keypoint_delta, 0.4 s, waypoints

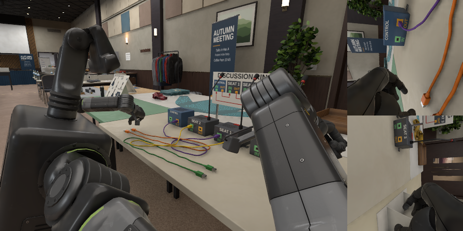R 299 202 331, 61 74 -29, 43 0 90, 18, tips 15 24 124, 15 71 126, 6 43 74, -10 40 66, -21 39 60. L -224 310 1084, -44 70 56, -74 7 -67, 19, tips 15 -23 124, 16 -71 125, 6 -43 74, -10 -40 66, -22 -39 60. Base. Camera 365, 0 24 97, 100 0 0

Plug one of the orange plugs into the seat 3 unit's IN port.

R500500500502499505498499497t500499500i500501499m500500499r500500500l499501499 L500506502497500497503500503t500499500i500500500m501499499r500500499l501499499 B500500500
